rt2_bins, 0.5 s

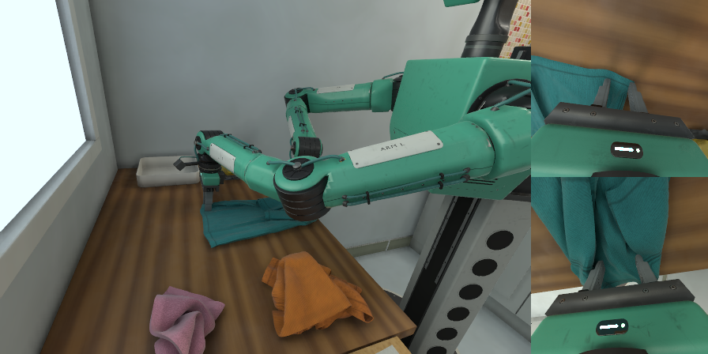R 410 -54 795, 0 -1 -100, 39 -92 1, 57. L 708 -22 795, 6 2 -100, 39 -92 1, 34. Base. Camera 507 682 1227, 3 -91 -41, -99 -6 8

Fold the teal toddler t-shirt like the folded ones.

0 128 128 128 128 128 128 123 128 129 127 128 128 128 208 128 128 128
